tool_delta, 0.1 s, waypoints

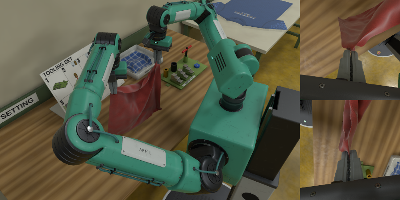R 29 666 944, 0 100 0, -93 0 37, 3. L -144 661 743, -1 100 1, 100 1 5, 2. Base. Camera 1023, 0 69 72, 100 1 0

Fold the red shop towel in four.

R501499500500500501503 L500500501500500502499 B500501500
